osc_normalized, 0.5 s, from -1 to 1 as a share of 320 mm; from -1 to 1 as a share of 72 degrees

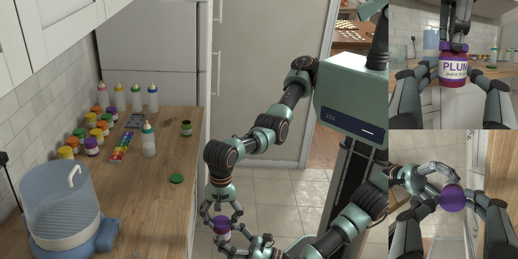R 668 -72 1010, 0 6 -100, 69 -73 -5, 44, tips 0 -33 145, 12 27 146, -12 30 146. L 660 -66 960, 46 -85 26, -88 -48 -2, 47, tips 0 31 145, 12 -33 146, -12 -33 146. Camera 1188 428 1753, -55 -66 -51, -77 64 0

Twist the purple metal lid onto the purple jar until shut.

[-0.001, -0.007, 0.001, -0.001, 0.036, -0.707, 0.57, 0.000, 0.000, 0.000, 0.000, 0.000, 0.000, 0.000, 0.000, 0.000, 0.000, 0.000, 0.000, 0.000, 0.000, 0.000, 0.50, 0.000, 0.000, 0.000, 0.000, 0.000, 0.000, 0.000, 0.000, 0.000]
